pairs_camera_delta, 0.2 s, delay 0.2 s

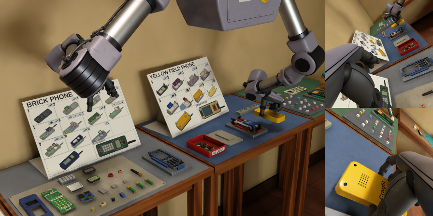R 491 35 1832, 3 93 36, 85 -21 48, 35, tips 15 12 114, 24 80 115, 5 44 63, -12 43 56, -28 40 51. L -208 -24 1386, 17 88 45, -64 45 -63, 96, tips 15 12 123, 26 -105 124, 5 -106 125, -16 -106 122, -40 -102 103. Base. Camera 767, -3 -93 -36

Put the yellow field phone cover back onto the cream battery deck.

R: position x=-80 y=+13 z=-24 rotation rx=-1.1 ry=+1.1 rz=-0.1 grip=-15 thumb thumb_x=+1 thumb_y=+7 thumb_z=-1 index index_x=-1 index_y=-8 index_z=-2 middle middle_x=+0 middle_y=+0 middle_z=+0 ring ring_x=+0 ring_y=+0 ring_z=+0 little little_x=+0 little_y=+0 little_z=+0 | L: position x=-1 y=+0 z=+0 thumb thumb_x=+0 thumb_y=+0 thumb_z=+0 middle middle_x=+0 middle_y=+0 middle_z=+0
